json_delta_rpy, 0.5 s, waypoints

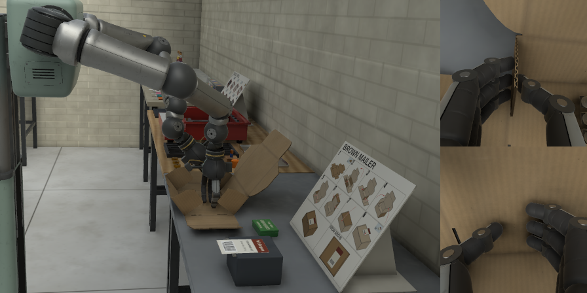R 546 -30 818, 0 0 -100, -2 100 0, 28, tips 0 -22 142, 23 23 144, 0 23 144, -23 23 144. L 582 120 857, 68 1 -74, 2 -100 0, 0, tips 0 8 145, 23 -6 146, 0 -7 146, -23 -7 146. Base. Camera 252 -1653 1415, 18 95 -24, 98 -17 5

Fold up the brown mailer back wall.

{"right": {"position": {"x": 1.8, "y": -5.8, "z": -20.6}, "rotation": {"roll": -0.9, "pitch": -0.2, "yaw": -0.4}, "grip": 0.31, "thumb": {"thumb_x": 0.0, "thumb_y": -6.7, "thumb_z": 2.7}, "index": {"index_x": 0.0, "index_y": 4.8, "index_z": 2.7}, "middle": {"middle_x": 0.0, "middle_y": 4.5, "middle_z": 2.1}, "ring": {"ring_x": 0.0, "ring_y": 4.7, "ring_z": 2.3}}, "left": {"position": {"x": -20.2, "y": -1.1, "z": -18.7}, "rotation": {"roll": -0.3, "pitch": 12.6, "yaw": -0.9}, "thumb": {"thumb_x": 0.0, "thumb_y": -27.2, "thumb_z": -17.1}, "index": {"index_x": 0.0, "index_y": 17.5, "index_z": -8.2}, "middle": {"middle_x": 0.0, "middle_y": 14.3, "middle_z": -6.5}, "ring": {"ring_x": 0.0, "ring_y": 13.4, "ring_z": -6.2}}}
